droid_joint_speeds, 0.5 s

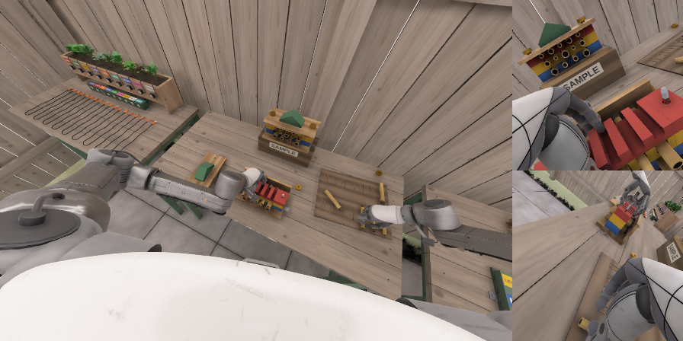R joints 37 78 -95 89 -22 29 56, 421 -405 44, 0 0 -100, 19 98 0, 7, tips 17 34 122, 18 68 124, 7 47 80, -11 44 71. L joints 40 47 -92 119 -6 -58 96, 479 70 96, 4 -16 -99, -95 30 -9, 53, tips 13 -15 134, 26 -80 135, 7 -87 136, -11 -47 60. Torso joints 904. Base. Camera 124 12 770, 55 11 -83, 19 -98 0

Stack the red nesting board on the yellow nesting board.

[0.00, 0.00, 0.00, 0.00, 0.00, 0.00, 0.00, 0.93, 0.000, 0.000, 0.000, 0.000, 0.000, 0.000, 0.000, 0.000, 0.000, 0.000, 0.000, 0.000, 0.00, 0.00, 0.00, 0.00, 0.00, 0.00, 0.00, 0.35, -0.003, 0.013, 0.001, -0.002, -0.029, 0.001, 0.000, -0.013, -0.002, 0.000, 0.006, 0.015, 0.000, 0.000, 0.000, 0.000]
